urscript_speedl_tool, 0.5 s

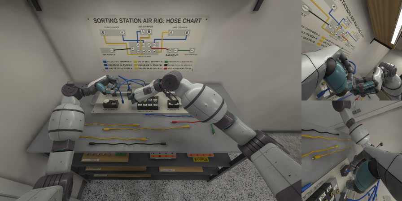R -72 493 512, -32 76 56, -91 -8 -41, 29, tips 21 33 153, 33 82 154, 9 82 154. L -178 430 522, 92 20 -33, -37 21 -91, 0, tips 24 -47 134, 28 -65 136, 9 -56 78. Base. Head 0 45. Camera 665, 0 71 71, 100 0 0

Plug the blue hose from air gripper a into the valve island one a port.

speedl(in_tool([-0.006, 0.023, 0.004, 0.00, 0.00, 0.00]), a=5) # right
rq_move(194) # right
set_thumb([0.000, 0.000, 0.000]) # right
set_index([0.000, 0.000, 0.000]) # right
set_middle([0.000, 0.000, 0.000]) # right
speedl(in_tool([-0.001, 0.003, 0.002, 0.00, 0.00, 0.00]), a=5) # left
rq_move(254) # left
set_thumb([0.000, 0.000, 0.000]) # left
set_index([0.000, 0.000, 0.000]) # left
set_middle([0.000, 0.000, 0.000]) # left
set_base([0.000, 0.000, 0.000])
set_head([0.00, 0.00])
